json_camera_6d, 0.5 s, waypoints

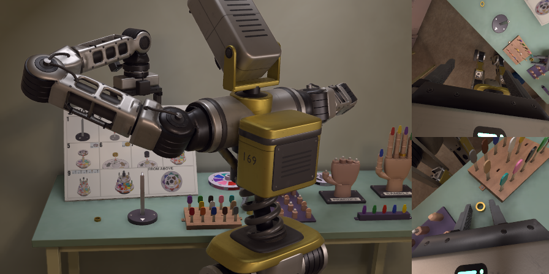R 144 224 1762, -34 86 -39, -89 -16 42, 39. L -182 -44 1449, -3 95 31, 81 -16 57, 110. Base. Camera 774, 3 -95 -31
{"right": {"position": [0.144, 0.224, 1.762], "rotation": [-0.300, -0.486, -0.821, -0.893, -0.159, 0.421], "gripper": 0.039}, "left": {"position": [-0.182, -0.044, 1.449], "rotation": [-0.587, -0.265, 0.765, 0.809, -0.160, 0.566], "gripper": 0.110}, "base": [0.000, 0.000, 0.000]}

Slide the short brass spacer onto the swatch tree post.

{"right": {"position": [0.142, 0.228, 1.759], "rotation": [-0.301, -0.486, -0.821, -0.893, -0.159, 0.421], "gripper": 0.013}, "left": {"position": [-0.182, -0.044, 1.449], "rotation": [-0.587, -0.266, 0.765, 0.809, -0.160, 0.565], "gripper": 0.110}, "base": [0.000, 0.000, 0.000]}
